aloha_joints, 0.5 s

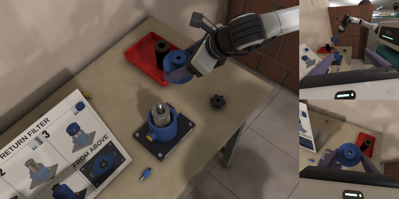R joints 118 54 -103 108 -102 69 53, 587 -243 1071, 63 4 -77, 7 -100 0, 88. L joints 47 52 -20 91 -44 87 -51, 445 181 1128, -7 -98 -20, -99 5 11, 128. Torso joints 326. Camera 305 171 1695, 38 -38 -84, -81 -57 -12
[0.828, 0.911, -0.342, 1.581, -0.762, 1.527, -0.887, 1.00, 2.058, 0.939, -1.793, 1.879, -1.786, 1.211, 0.933, 0.68, 0.326]

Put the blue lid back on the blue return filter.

[0.828, 0.911, -0.342, 1.582, -0.762, 1.526, -0.887, 1.00, 2.049, 0.710, -1.768, 1.857, -1.782, 1.209, 1.059, 0.61, 0.326]
